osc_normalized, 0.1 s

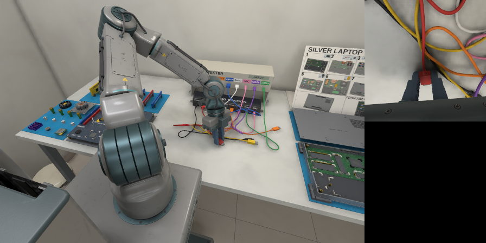R 389 -154 14, -15 -21 -97, 82 -58 0, 19. Base. Camera -144 -176 550, 73 24 -64, 29 -96 -3

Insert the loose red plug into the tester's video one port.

[0.004, -0.001, 0.119, 0.000, 0.002, 0.070, 1.00, 0.000, 0.000, 0.000]
